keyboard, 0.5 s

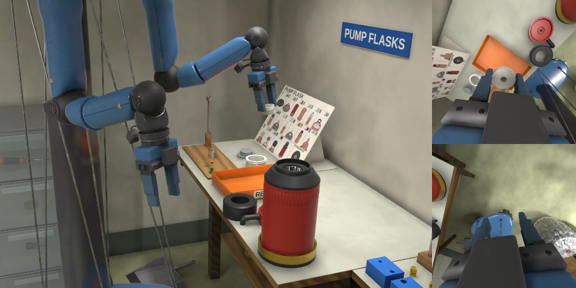R -111 471 995, 14 99 -10, -57 0 -82, 60. L 178 407 1573, 20 98 0, -71 14 -69, 47. Base. Camera 735, 1 33 94, 100 -2 0

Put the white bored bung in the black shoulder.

L> a1 s123 k1 e13 x12
